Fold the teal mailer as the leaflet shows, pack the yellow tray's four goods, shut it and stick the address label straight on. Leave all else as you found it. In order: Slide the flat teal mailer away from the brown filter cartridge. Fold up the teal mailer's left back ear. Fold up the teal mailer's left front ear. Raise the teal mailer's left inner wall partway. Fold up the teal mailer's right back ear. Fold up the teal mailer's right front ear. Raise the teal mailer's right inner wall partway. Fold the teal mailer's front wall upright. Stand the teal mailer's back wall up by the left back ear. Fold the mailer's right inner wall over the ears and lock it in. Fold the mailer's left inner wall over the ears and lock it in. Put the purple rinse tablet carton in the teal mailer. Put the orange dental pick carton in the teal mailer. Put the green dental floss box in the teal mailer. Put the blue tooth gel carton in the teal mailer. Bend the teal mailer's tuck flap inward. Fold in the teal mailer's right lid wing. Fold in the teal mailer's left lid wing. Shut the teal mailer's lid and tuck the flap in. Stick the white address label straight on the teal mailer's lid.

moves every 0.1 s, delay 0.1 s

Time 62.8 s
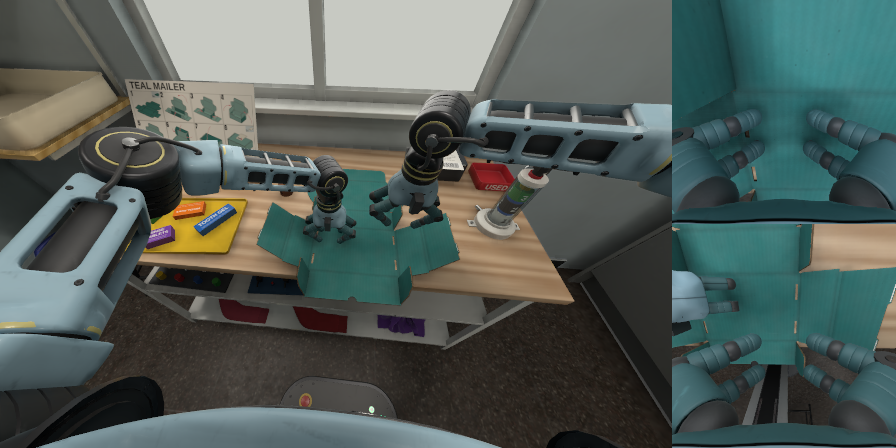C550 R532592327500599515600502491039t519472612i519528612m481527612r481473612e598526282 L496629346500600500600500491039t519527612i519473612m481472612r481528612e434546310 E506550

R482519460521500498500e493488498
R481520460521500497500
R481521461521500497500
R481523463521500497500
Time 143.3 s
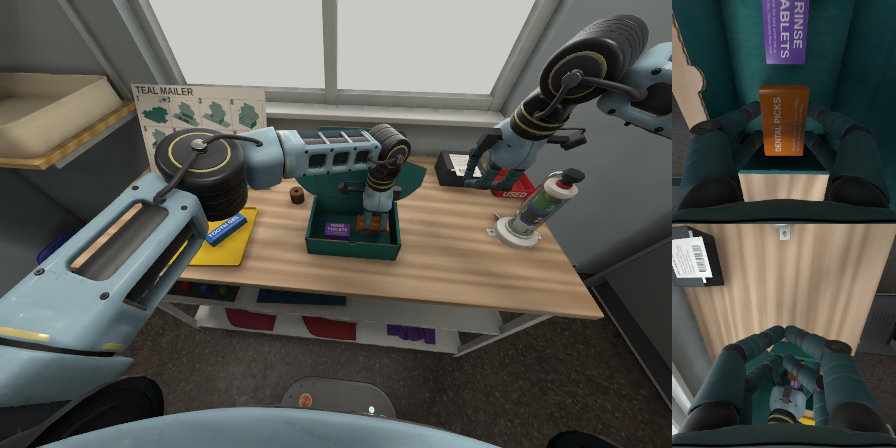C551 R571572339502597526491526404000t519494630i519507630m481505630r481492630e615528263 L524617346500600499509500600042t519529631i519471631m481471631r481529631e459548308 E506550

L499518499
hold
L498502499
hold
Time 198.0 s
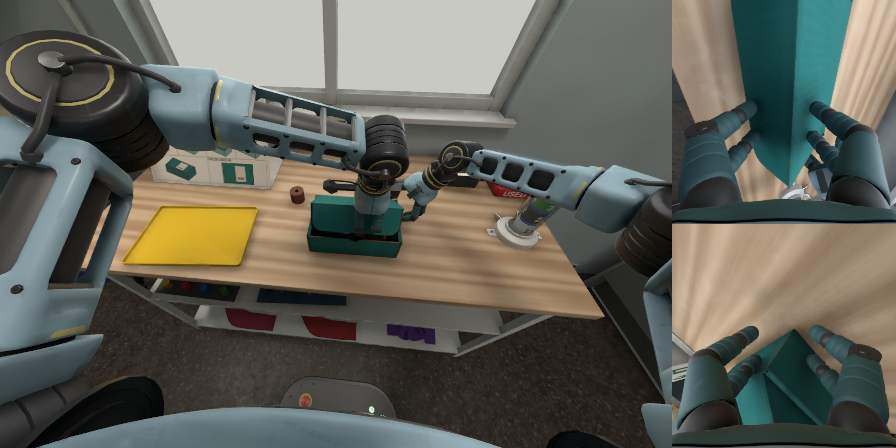C551 R544617365459589520558542430052t518466631i519534631m481534631r481465631e598548287 L518596340502596529509470595054t519534632i519464631m481464631r481535631e444525305 E506550

Li500503500
Li500503501m500503500
Lt501500500
Li500504500m500504499
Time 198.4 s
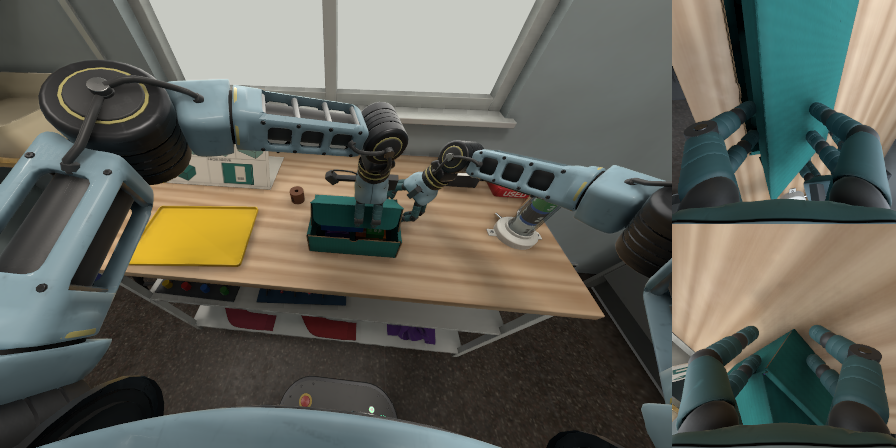C551 R544617365459589520558542430052t518466631i519534631m481534631r481465631e598548287 L518597343502598520509480598054t518534631i519464631m481464631r481534631e446528306 E506550

Rr500502500 Li500504500m500504500r500500501
L499502500501500500500i500505500m500505500
L499509496508500499500r500501501
L498517491514500499500
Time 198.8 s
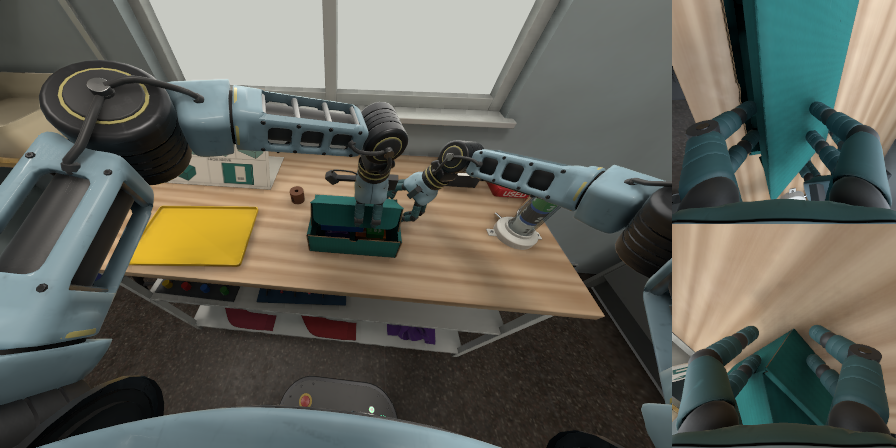C551 R544617365459589520558542430052t518466631i519534631m481534631r481465631e598548287 L518597343502598521509479597053t519534631i519465631m481465631r481534631e446528306 E506550

L497519487r500501500
L497518486504500499500t500501501
R500498500500501500500r500503500 L497514487492500500500t500500501i500504499
R501495500501502500500 L497511488484500501500
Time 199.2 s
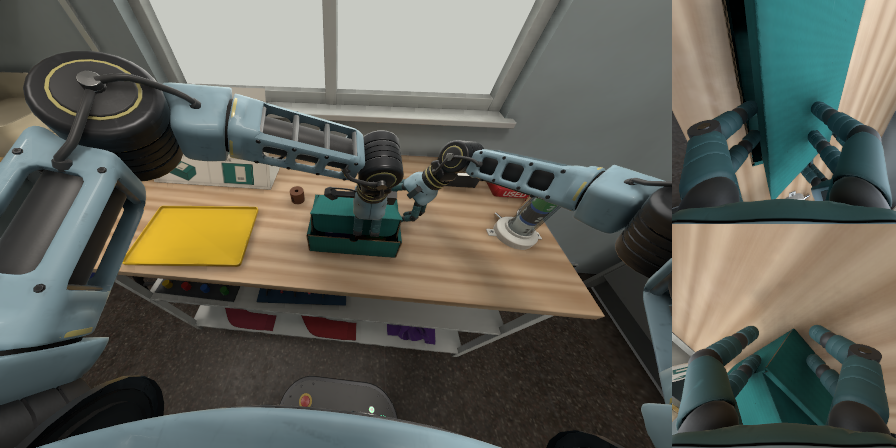C551 R544617365459589520558542430052t518466631i519534631m481534631r481465631e598548287 L517603339503595532509468594056t519537631i519465632m481465631r481537631e444527306 E506550

R505489501502507499500 L498508490478500502500t500492499i500509498m500509499r500490499
R509481502503511498500r500501500e506482494 L498507493477500502500r500488499
R514473500505514497500r500499500 L499508494480500502500t500490498i500510498m500511498r500487498
R518467496507515497500 L499508495484501501500t500490499i500511498m500511498r500486498
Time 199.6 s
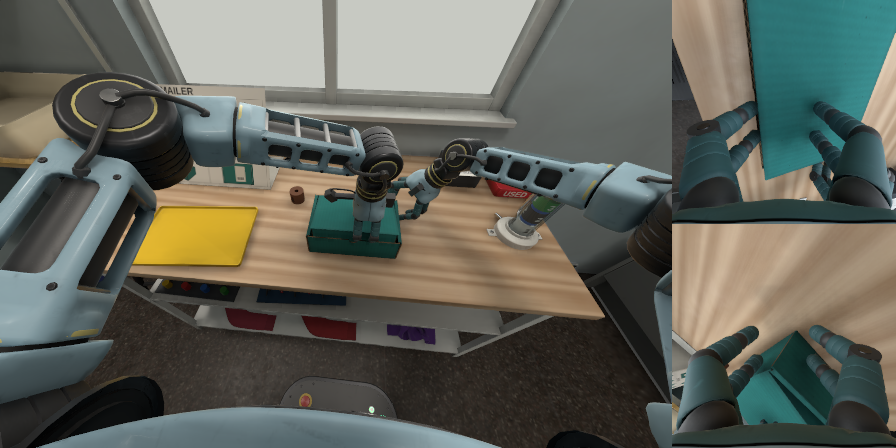C551 R546613365462589525552543426052t518466631i519534631m481534631r481467631e600543284 L517606336501600510509490599053t519537631i519468631m481467631r481537631e446533308 E506550

R522462491510515497500 L499508496489500501500t500490499i500512498m500513497r500485498
R524461489511515497500 L499506497493500500500t500495500i500506499m500506499r500490499
R517471490508510498500 L499504497t500505501i500490501m500490501r500508501
R508484494504505499500 Lt500508501i500488502m500487502
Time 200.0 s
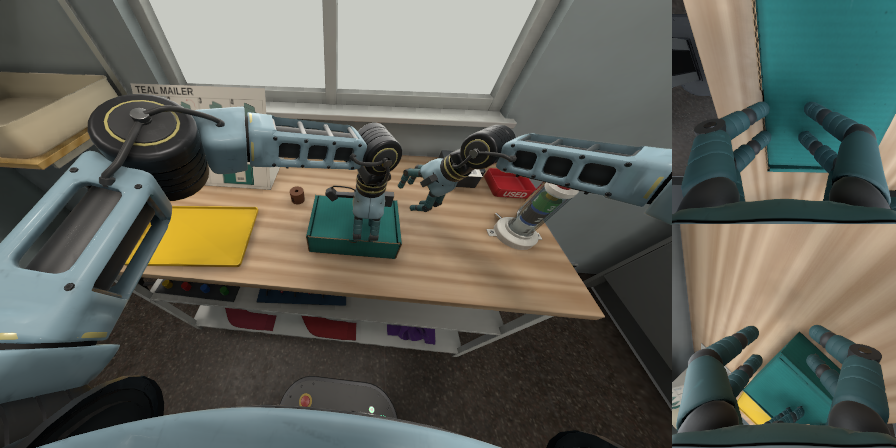C551 R554601363472586542540550423052t518466631i519534631m481534631r481467631e608534275 L517608336500600498509502600033t519528630i519478629m481478629r481523629e447537308 E506550

Lt500508502
Lt500508502r500506501
Lm500498500r500505501
Lt500508501
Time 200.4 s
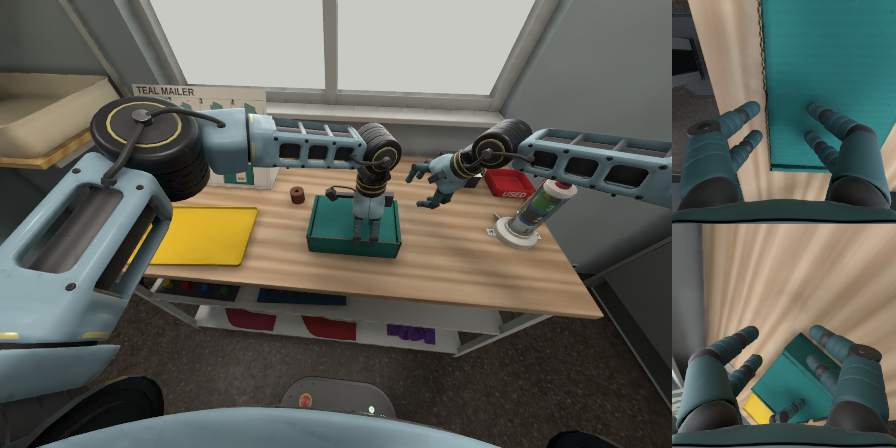C550 R555599363473585544538552423052t518466631i519534631m481534631r481466631e609534275 L517608336500600497509503600048t519531631i519467631m481466631r481533631e448537309 E506550

Lt500509501
hold
R499501501 Lt500509501r500503501
Lt500509501
Lt499510501
L499504501t499509500
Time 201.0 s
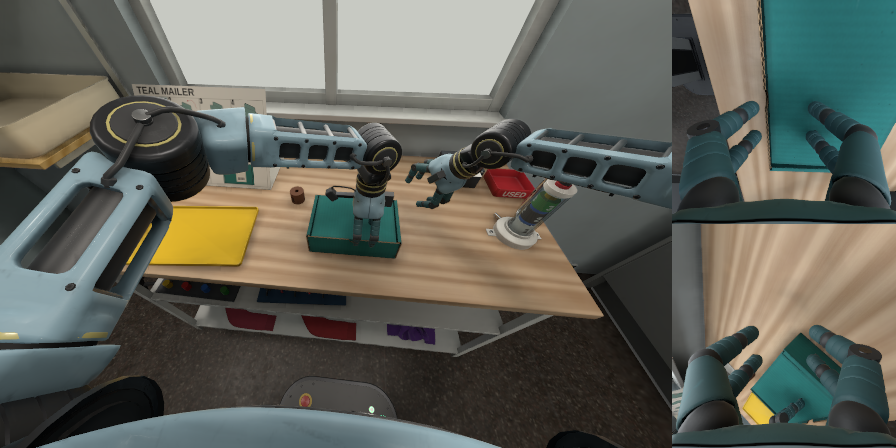C550 R555599363473586544538552423052t518466631i519534631m481534631r481466631e608534275 L517608336500600498509502600051t519534631i519466631m481466631r481534631e448537309 E506550

hold
Lt500508500
hold
R506500503502504500500t500512500i500488500m500488500r500512500 L498496501t500504500
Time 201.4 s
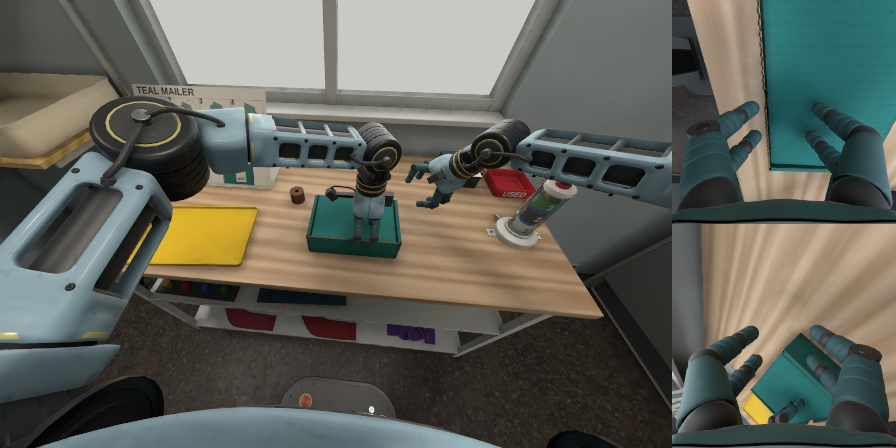C550 R555599363473586544538552423052t518466631i519534631m481534631r481466631e608534275 L517608336500600498509502600055t518538631i519466631m481466631r481533631e447537309 E506550

R519501508506510500500 L497483502
R530502512510516501500t500512500i500488500m500488500r500512500 L492473507498500500500t500500501r500504500
R536502513512519501500t500503500i500495499m500496500r500505499e511507489 L483472513t500495500r500500499
R537502513512520500500t500510497i500484495m500484496r500516495e510508490 L474479519498500500500t500494500r500498499
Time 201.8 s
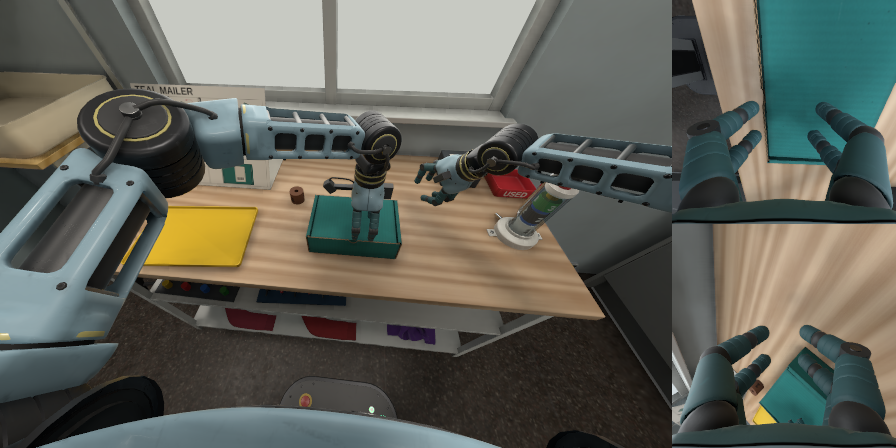C551 R564599367480581555526559423028t518479631i519522631m481523631r481478631e611534271 L514601337500600496509504600057t518539632i519466631m481466631r481537631e445534308 E506550

R537503514512520500500t500503499i500495498m500496499r500505498e509514493 L468486526
R536504515512520500500t500510497i500485495m500486495r500515495e508515494 L465491530498500500500t500497500
R537504515512520500500t500497502i500505502m500504502r500495502e506516497 L464493531498500501500
R537503515512520500500 L464493530498500501500
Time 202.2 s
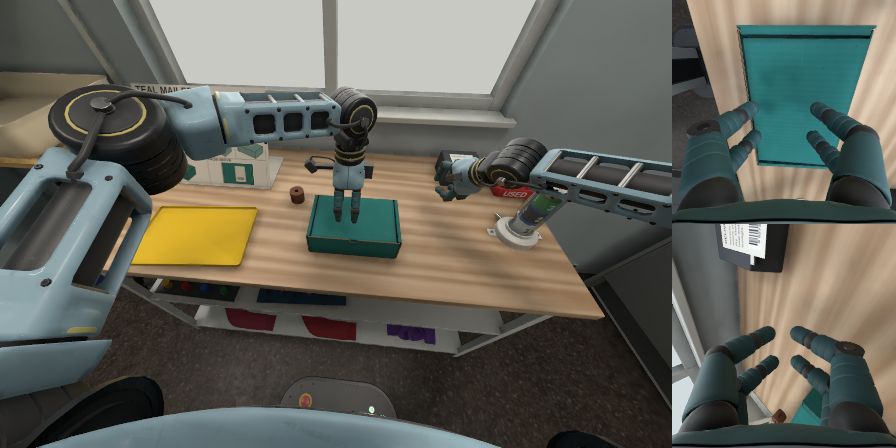C551 R578600373494572569508569428010t518486629i519512628m481513628r481489628e614539269 L503597347500600494509506599052t518534631i519466631m481466631r481535631e440534308 E506550

R538503515512521500500 L463492530498500501500
R537505516511519500500 L467493527
R536509518509515500500r500498501 L473494522499500500500
R532511519506510500500 L482496514
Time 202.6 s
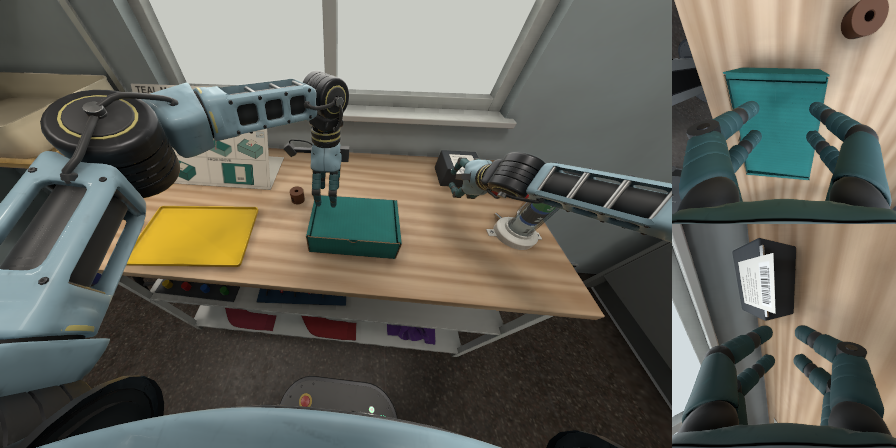C551 R591603379510563577492578438023t518481631i519519631m481519631r481481631e615544269 L492595357500600491509509599051t518534631i519466631m481466631r481535631e437535308 E506550

R525511517
R517509512 L496499501
R510506507501501499500
hold
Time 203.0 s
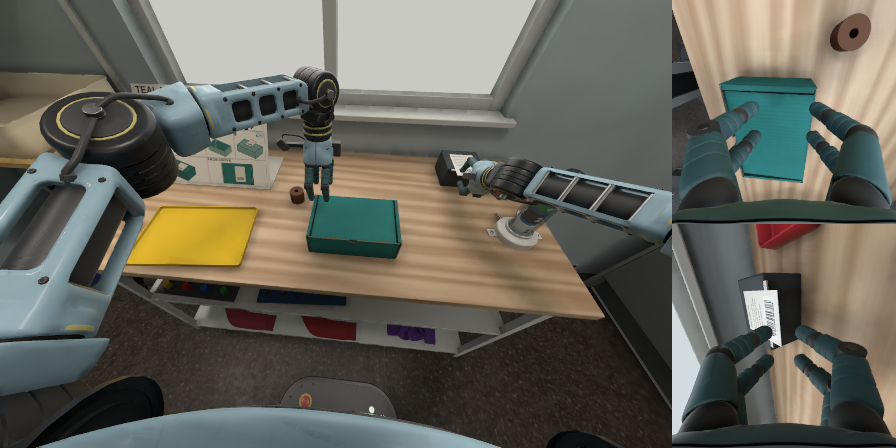C551 R598606384514561578489579440023t518481631i519520631m481519631r481480631e613546272 L490594359500600491509509599051t518534631i519466631m481466631r481535631e437535308 E506550

hold
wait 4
R499498498 L498500499
hold
hold
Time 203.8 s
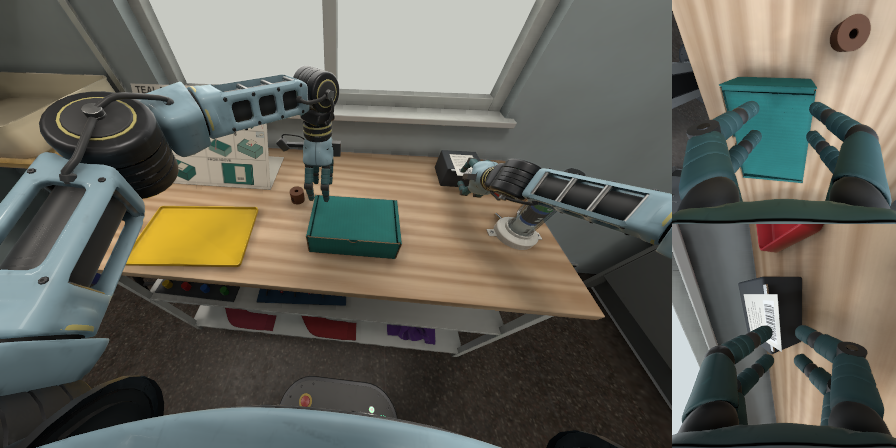C551 R599606384514560578490580441023t518481631i519520631m481519631r481480631e613547272 L490594359499600491509509599051t518534631i519466631m481466631r481535631e437535308 E506550

hold
hold
L499499498
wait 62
R504501506 Lt500497500i500502500m500502500r500498500
R510504514e489500513 Lt500488500i500512500m500512500r500488500
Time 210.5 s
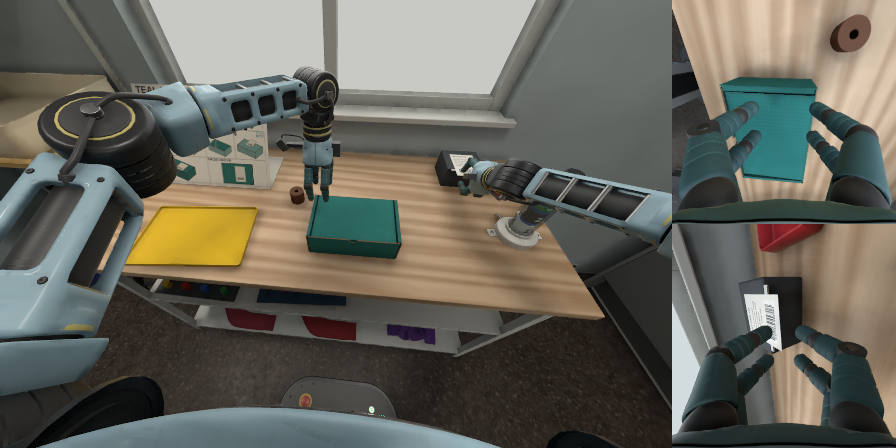C551 R599606385514560578490580441023t518481631i519520631m481519631r481480631e613547272 L490594359499600491509509599051t518534631i519466631m481466631r481534631e436535308 E506550

R512505518 Lt500488500
R510503518 Lt500487500i500512500m500512500r500488500
R507501515 Lt500487500i500513500m500512500r500488500
R504500513 Lt500494500i500511500m500511500r500489500
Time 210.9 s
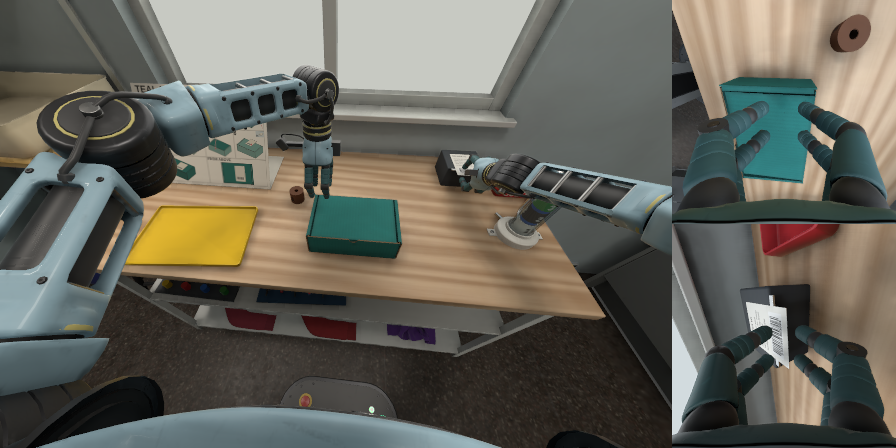C551 R603608391514561578490580440023t518481631i519520631m481519631r481480631e609547277 L490594359499600491509509599023t518519632i519480631m481479631r481521631e436535308 E506550

R502499508 Lt500494500i500506500m500505500r500495500
Li500504500m500505500r500495500
Lt500495499i500504499m500504499r500497499
R499499499 Lt500493497i500510496m500509496r500491497
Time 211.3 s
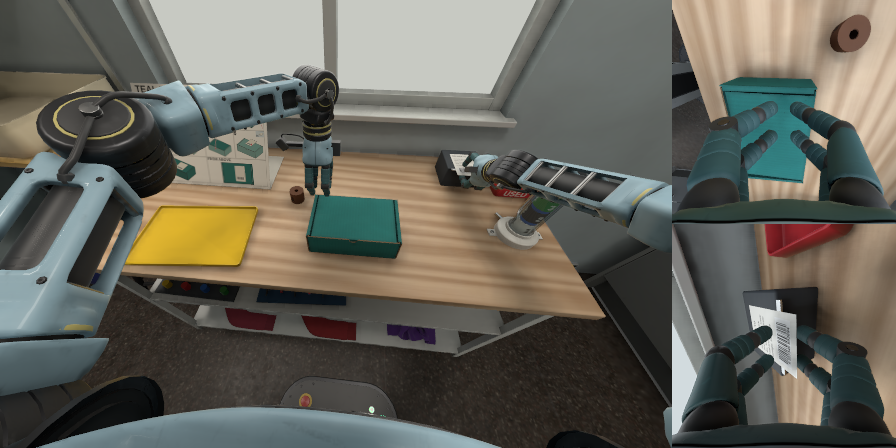C551 R604608393514560578490580441023t518481631i519520631m481519631r481480631e607547279 L490594359500600491509509599009t518513631i519487631m481486631r481514631e436535308 E506550

Lt501500500i500501500m500501500r500499500
Li500498501r500500501
Rt500505500i500496500m500495500r500505500 Lt500504501
hold
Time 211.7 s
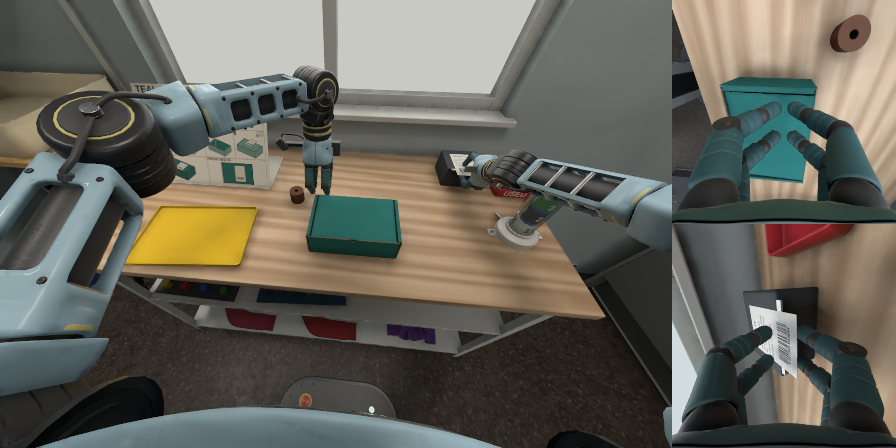C551 R604608394514560578490580441022t518481631i519519631m481519631r481481631e607547279 L490594359500600491509509599007t519512631i519488631m481488631r481512631e436535308 E506550

Rt500506500m500495500r500505500 Li500499500
Rt500506500i500496500m500495500r500505500
Rt500505500i500496501m500495500r500505500
Rt500506500m500495500r500505500
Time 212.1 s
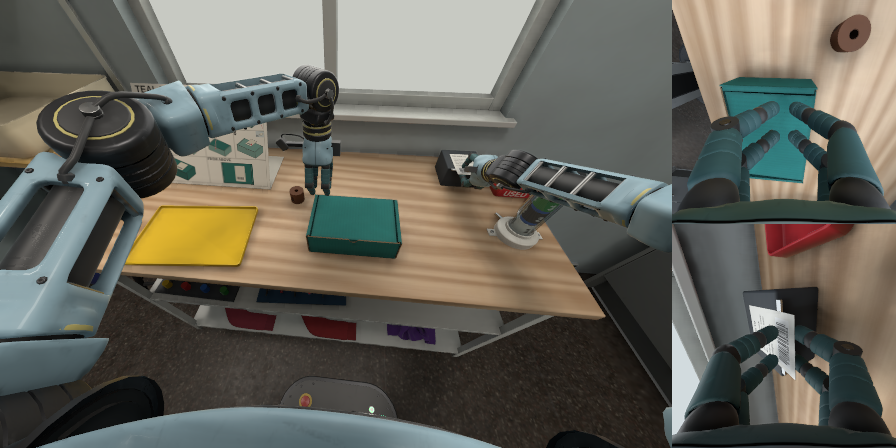C551 R604608394514560578490580441010t518489631i519515631m481513631r481487631e607547279 L490594359499600491509509599009t518513631i519488631m481488631r481513631e436535308 E506550

Rt500506500i500496500m500495500r500505500
Rt500506500i500494500m500495500r500505500
Ri500494500m500495500r500505500
Rt500501500i500495500m500495500r500505500
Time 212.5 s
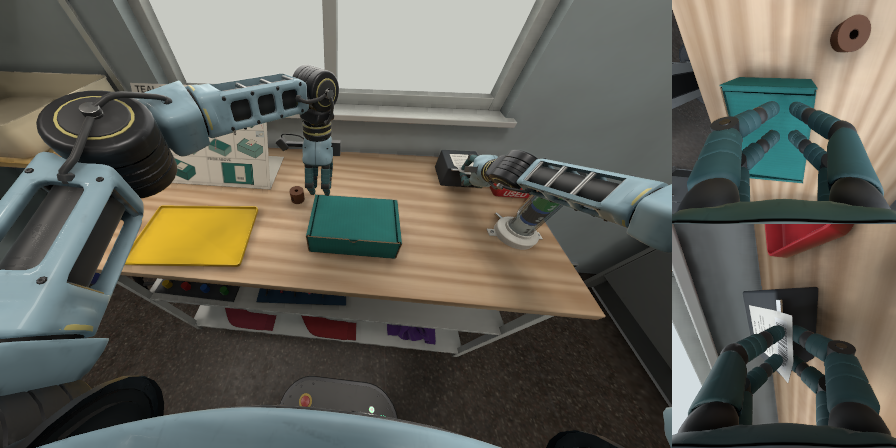C551 R604608394514560578490580441000t518494632i519510632m481509632r481491632e607547279 L490594359500600491509509599009t518513631i519488631m481488631r481513631e437535308 E506550

Rt500506497i500493497m500492497r500508497
Rt500515492i500481489m500480489r500520489
Rt500523485i500470479m500469478r500530478
Rt500524484i500469478m500467476r500532476
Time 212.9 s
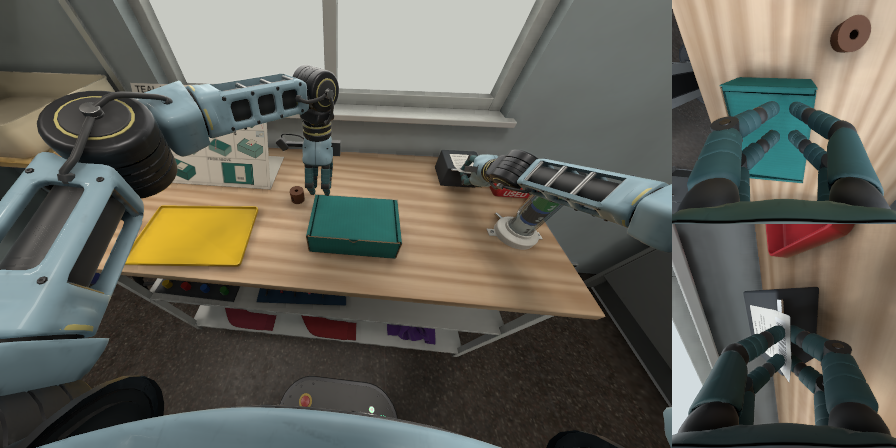C551 R604607394514560579490580441000t518495631i519507630m481506631r481495631e607547279 L490594359500600491509509599009t518513631i519488631m481488631r481513631e437535308 E506550

Rt500523485i500470479m500468477r500530478
Rt500522487
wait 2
R499495496
R498488495
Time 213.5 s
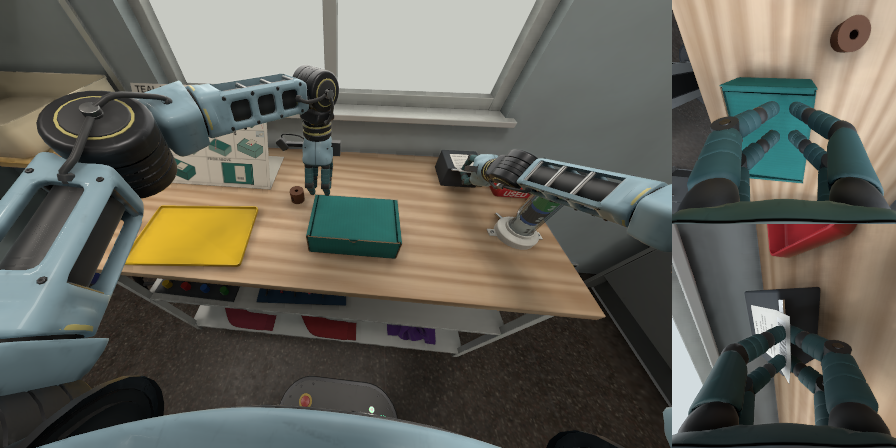C551 R604607394515560579490580441000t518496630i519507630m481506631r481495630e607547279 L490594359500600491509509599009t518513631i519488631m481488631r481513631e437535308 E506550

R498482493
R497477491
R495472490
R494468489e506484491
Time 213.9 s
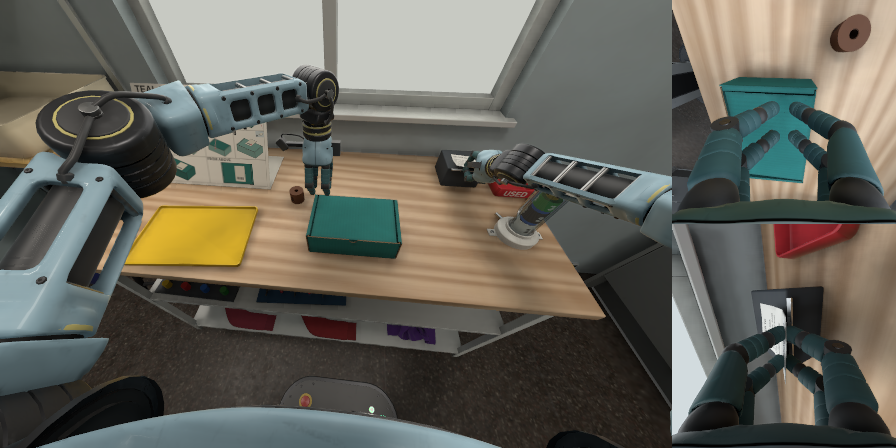C551 R604602392515560579490580441000t518496630i519506630m481505630r481495630e609544276 L490594359500600491509509599009t518513631i519488631m481488631r481513631e436535308 E506550

R490466487e507484489
R485467484e506484490
R473474481e505487490
R462482478
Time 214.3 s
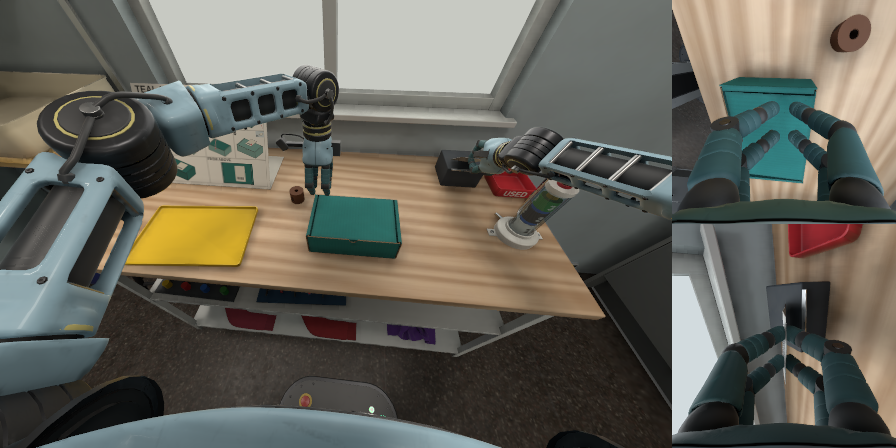C551 R600591387515560579490580441000t518496630i519506630m481505630r481495630e612538271 L490594359499600491509509599009t518513631i519488631m481488631r481513631e436535308 E506550

R451490475
R444496472
R440499471
R438499471e491494510
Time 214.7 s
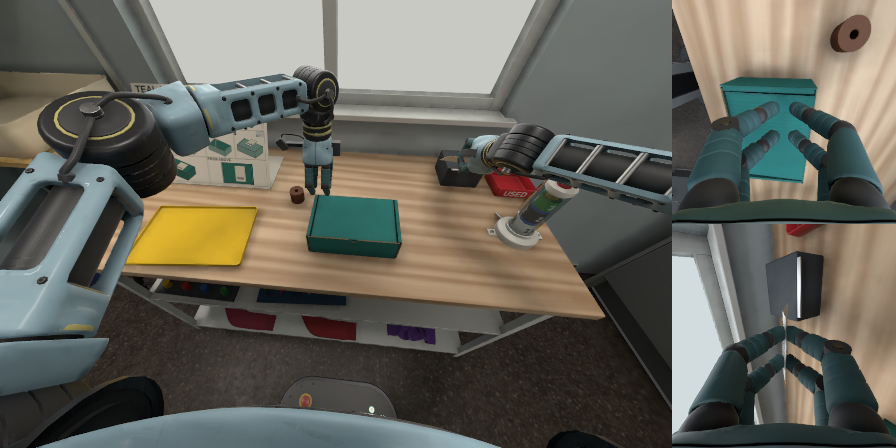C551 R584587379515560579490580441000t518496630i519506630m481505630r481495630e612537271 L490594359499600491509509599009t518513631i519488631m481488631r481513631e437535308 E506550

R438500470501500500500e487493514
R438500470e483491517
R438501470
R438500471
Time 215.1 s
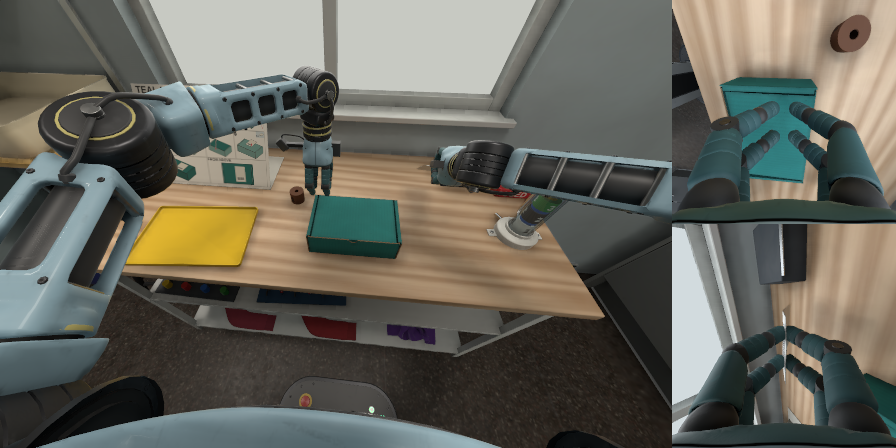C551 R563588369515559579490581442000t518496630i519506630m481505630r481495630e608534275 L490594359499600491509509599009t518513631i519488631m481488631r481513631e437535308 E506550

R438500471
R438500471e467495526
R438500470e463494526
R439500470e458495526
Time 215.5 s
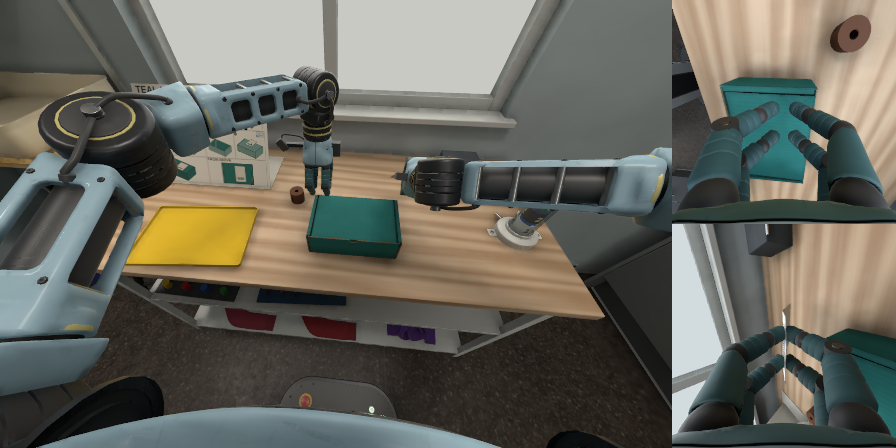C551 R542588359515559579490581442000t518496630i519506630m481505630r481495630e597532284 L490594359499600491509509599009t518513631i519488631m481488631r481513631e437535308 E506550

R440501470e457496524
R443502470
R455508470
R469512471499500501500
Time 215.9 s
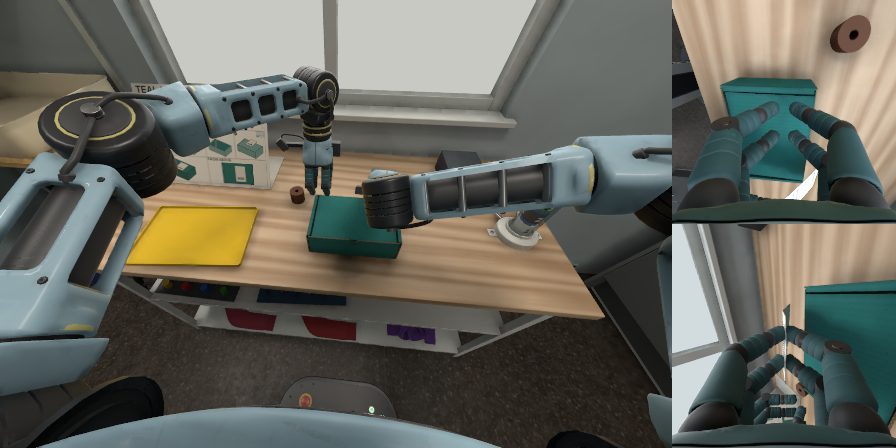C551 R522588349515559579490581442000t518496630i519506630m481505630r481495630e583531292 L490594359500600491509509599009t518513631i519488631m481488631r481513631e437535308 E506550

R484511479
hold
R498502496
hold
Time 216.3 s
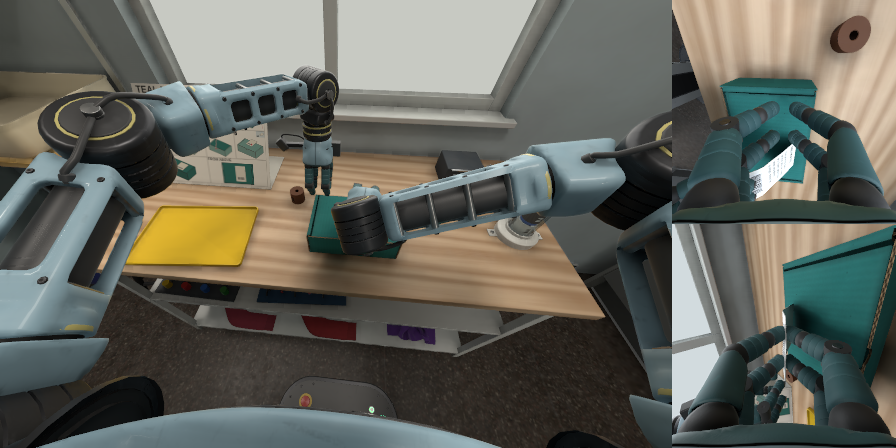C551 R516592342515560579489580441000t518496630i519506630m481505630r481495630e579533293 L490594359500600491509509599009t518513631i519488631m481488631r481513631e437535308 E506550

hold
hold
hold
hold
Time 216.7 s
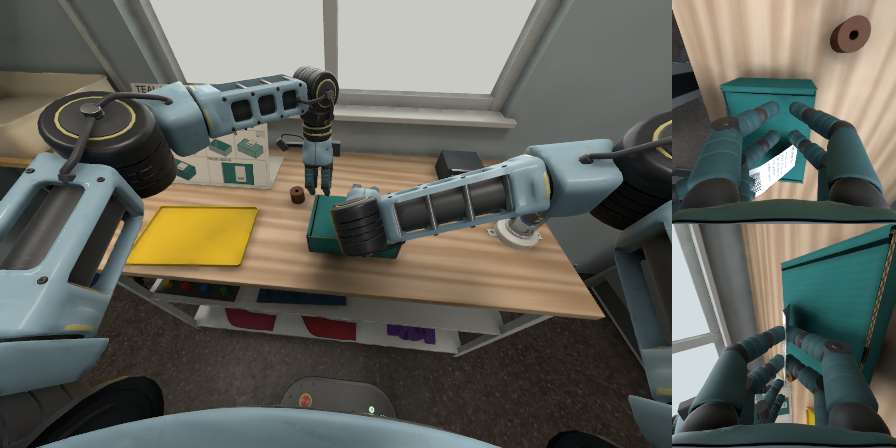C551 R515592342515560579489580441000t518496630i519506630m481505630r481495630e579533293 L490594359500600491509509599009t518513631i519488631m481488631r481513631e437535308 E506550

R501500500
hold
hold
R501499499
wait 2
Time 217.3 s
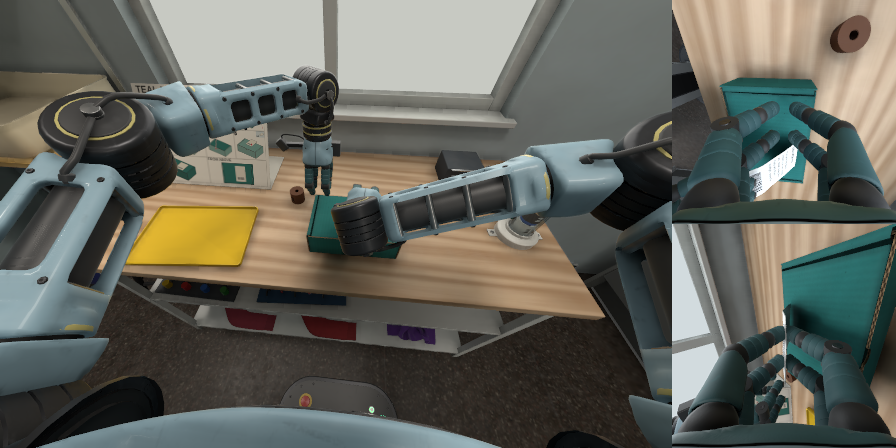C551 R516592343515560579489580441000t518496630i519506630m481505630r481495630e580533293 L490594359500600491509509599009t518513631i519488631m481488631r481513631e437535308 E506550

hold
R500508496 L512501500
R499516493499500500500 L524503500500501500500
R499523491 L534504501
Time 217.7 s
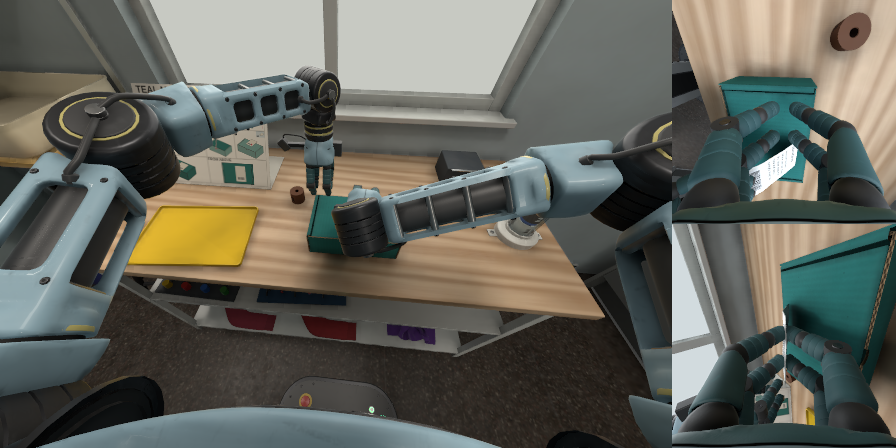C551 R516594342515560578489580441000t518496630i519506630m481505630r481495630e579534294 L493595359500600491509509599009t518513631i519488631m481488631r481513631e441536309 E506550

R500524491 L537504500
R500521492499500500500 L537506499
R499518492 L537509498
R499511495 L538514496
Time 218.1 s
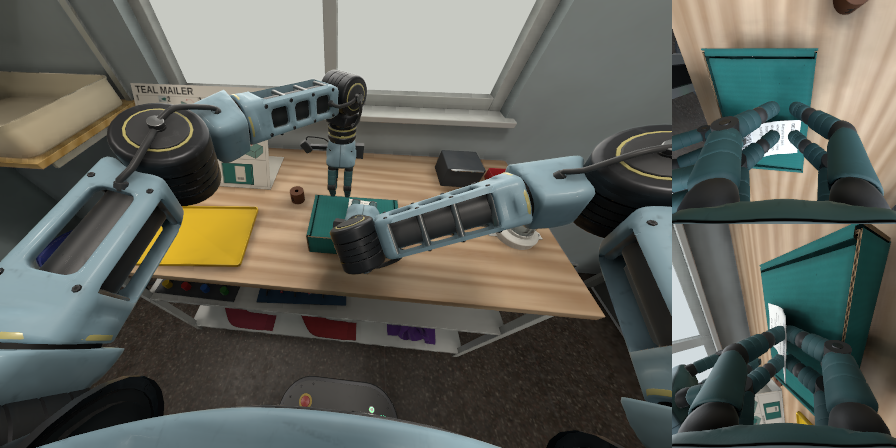C551 R515602339515561578489579440000t518496630i519506630m481505630r481495630e578538295 L506597360499600491510509599009t518513631i519488631m481488631r481513631e454539308 E506550

L538518494
L530520494
L519520495
L508520496
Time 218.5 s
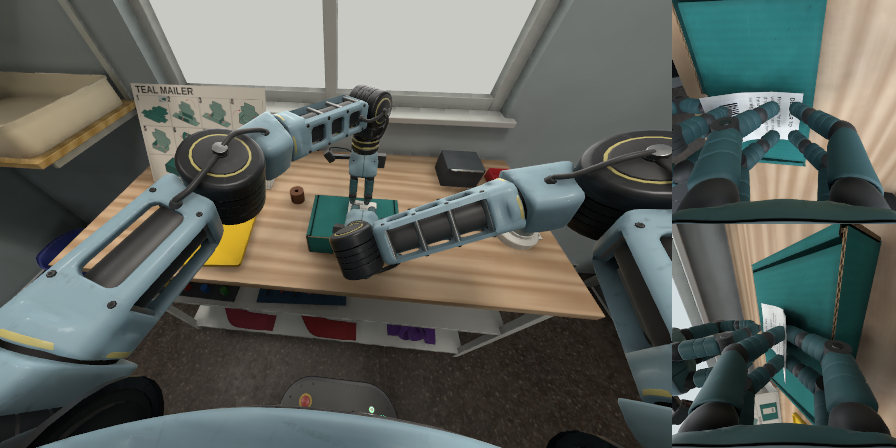C551 R515603339515562577489579439000t518496630i519506630m481505630r481495630e577539295 L517603358499600491510509599009t518513631i519488631m481488631r481513631e467545305 E506550

R499499499 L502518496
L499512497
Ri500472481m500469477r500530478 L499507497
hold
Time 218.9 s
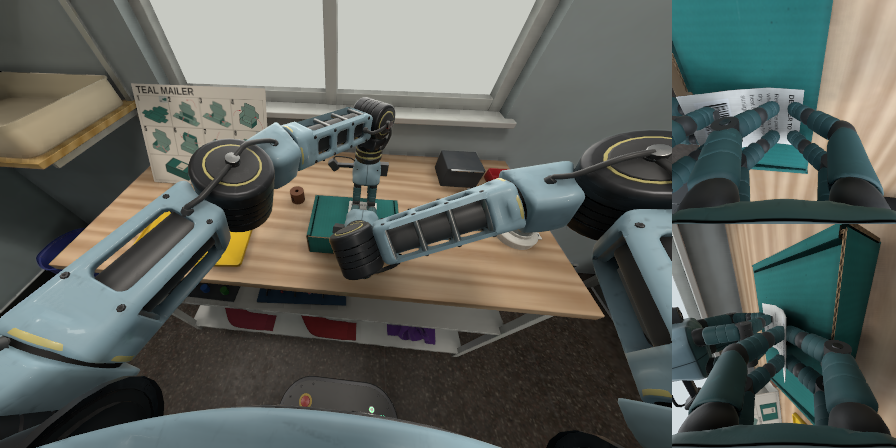C550 R516603339515561578489579440000t518496630i519506630m481505630r481495630e577539296 L518607358500600492510508599007t518511630i519488631m481488631r481512630e467547305 E506550

Lt500502502
Lr500502501
Lt501503502
Lt501504502
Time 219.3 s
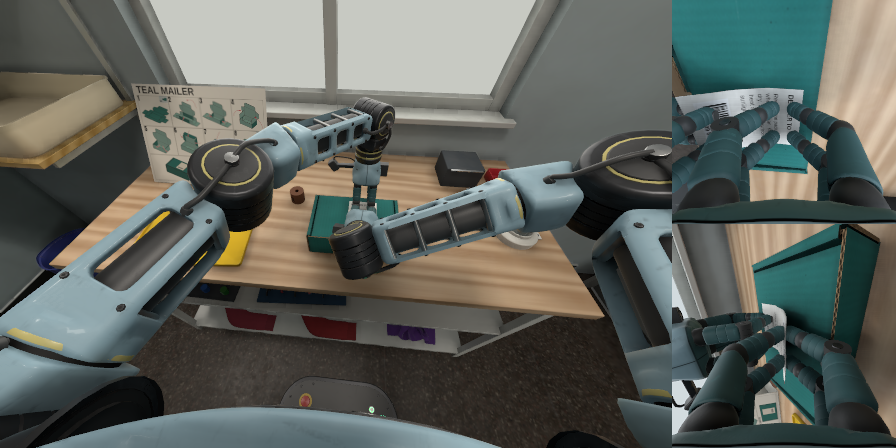C550 R515603339515561577489579439000t518496630i519506629m481505630r481495630e577539296 L518607359499600492510508599007t519511630i519488631m481488631r481511630e467547305 E506550

Lt501504503r500503502
R499500500 Lt500505503
hold
Lr500504501
Lt500506502r500504501
hold
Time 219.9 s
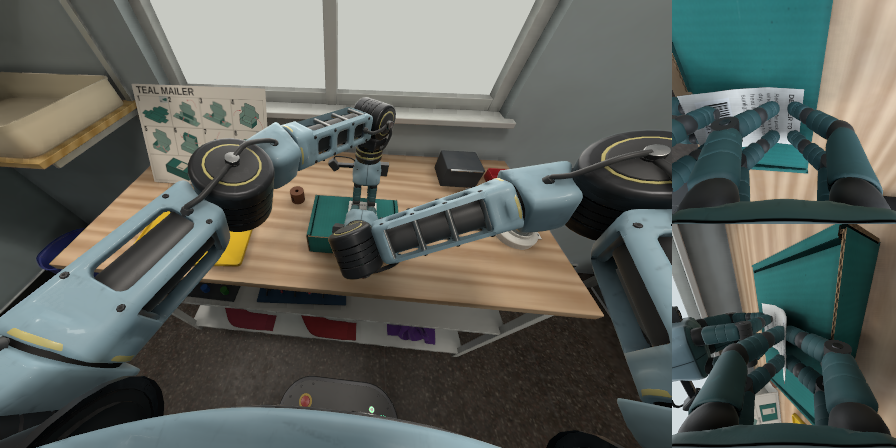C550 R515603339515561577489579440000t518496630i519506629m481505630r481495630e577539296 L518607359499600492510508599008t519511631i519488631m481488631r481512631e467547306 E506550

Lr500504502
hold
Rt500511494i500485492m500482490r500516491 Lt500506503
R499499500t499500500i500499500m500501500r500501500
Rt500498500i500502500m500502500r500498500 Lt500507503r500504502
Rt500496500i500504500m500504500r500496500
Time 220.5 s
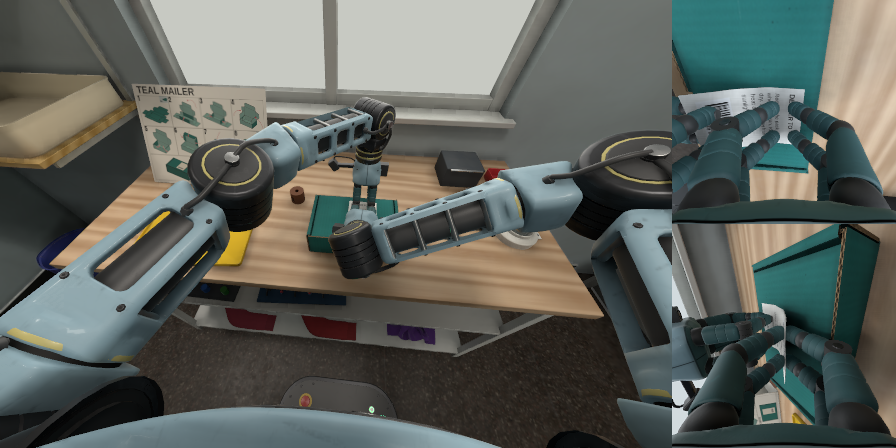C550 R515603339515561577489579440000t518494631i519507630m481507631r481494631e577539296 L518607359499600492510508599008t519512631i519488631m481488631r481512631e467547306 E506550

Rt500489500i500511500m500510500r500489500
Rt500483499i500517500m500516499r500485500
Rt500487500i500512501m500517499r500488500
Rt500494500i500506501m500514499 Lt500508502r500505502
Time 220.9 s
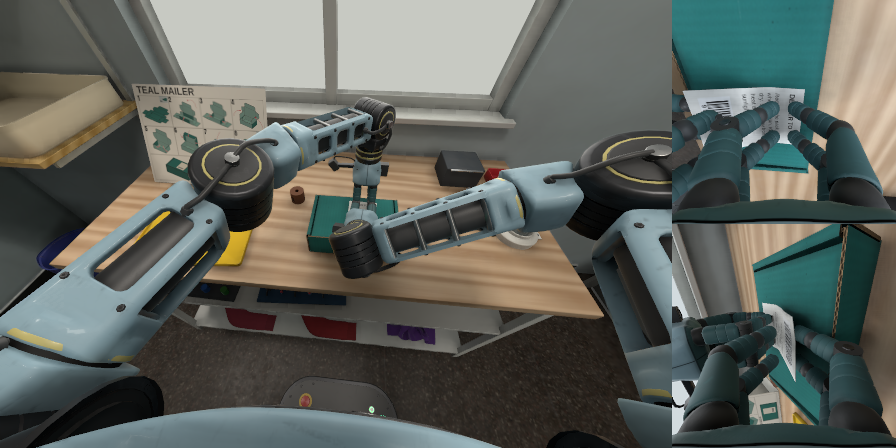C550 R515603340515561578489579440025t518479630i519521630m481520631r481482631e577539296 L518607358499600492510508599008t519511631i519488631m481488631r481512631e467547305 E506550

Rm500509499r500497500
R499499497
hold
Rm500502500 Lt500509503r500506502
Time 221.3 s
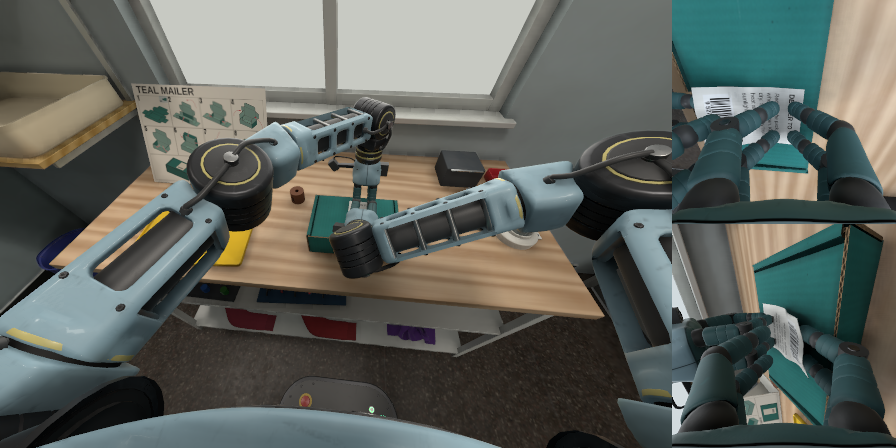C550 R516603340515561578489579440027t518479631i519522631m481526630r481479631e577539296 L518607358500600492510508599008t519512631i519488631m481488631r481512631e467547305 E506550

R499499497m500501500
R499499497m500500501e500495499
R499499497m500499500e499497500 Lt500509503r500506502
R499499497m500498500e499498500
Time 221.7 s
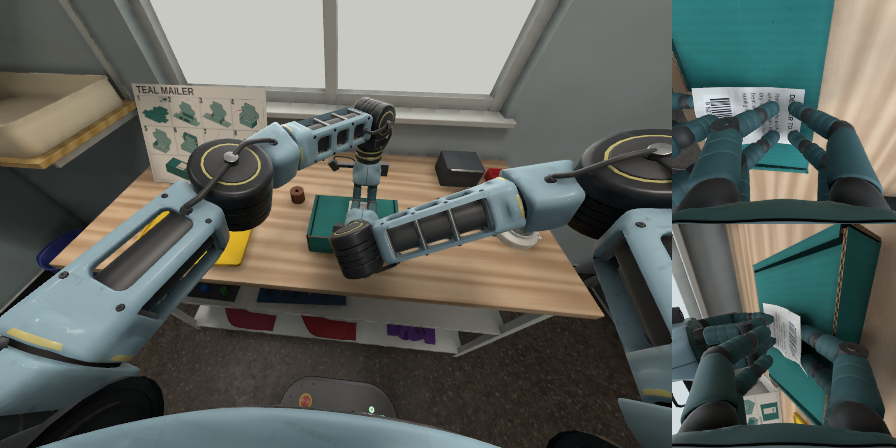C550 R515603339515561578489579440027t518479631i519522631m481526631r481479631e577538296 L518607358499600492510508599008t519512631i519488631m481488631r481512631e467547306 E506550

R499499497499500500500m500498500e501499500 Lt500509503
R499498495498500501500m500498500e501498499
R498497491496500501500m500498500 Lt500510503
R499497488494500501500m500498500
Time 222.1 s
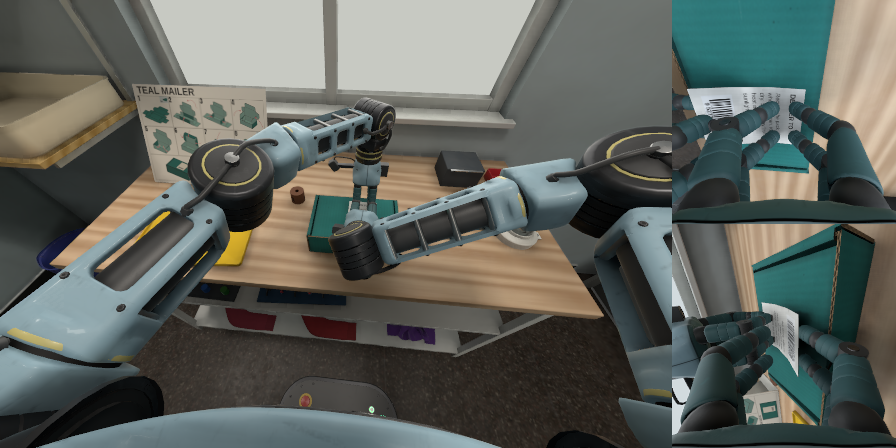C550 R515602338514563577488578438027t518479631i519522631m481523631r481479631e577538296 L518607358499600492510508599009t519513631i519488631m481488631r481513631e468547306 E506550

R499497484490500502500
R500497482485499503500
R507497485482497505500 Lr500505502
R518497493481494508500
